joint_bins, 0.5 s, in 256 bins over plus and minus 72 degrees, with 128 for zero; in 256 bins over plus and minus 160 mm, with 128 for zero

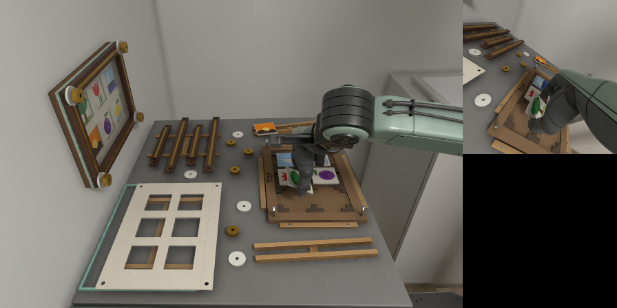R joints 7 3 95 -38 -91 84, 507 -180 845, 6 -3 -100, -5 -100 3, 35, tips 20 19 149, 19 94 150, 8 52 81, -14 50 72. Torso joints 747. Base. Camera 644 369 1306, 1 -81 -58, -100 1 -4

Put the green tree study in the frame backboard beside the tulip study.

126 128 127 127 129 132 45 128 128 128 128 128 128 128 128 128 128 128 128 128 128 128 128
